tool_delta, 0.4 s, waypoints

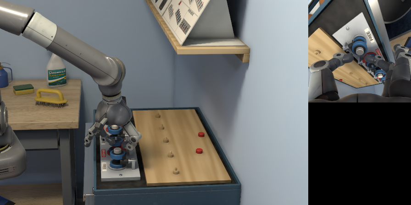R -102 709 1485, 9 97 21, -88 -2 47, 30, tips 0 -29 157, 30 103 172, 0 24 160, -30 103 172. Base. Camera 799, 1 35 94, 100 -2 0

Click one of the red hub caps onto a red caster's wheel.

R444454508500500500506t500497500i500520485m500504500r500521485 B500500500
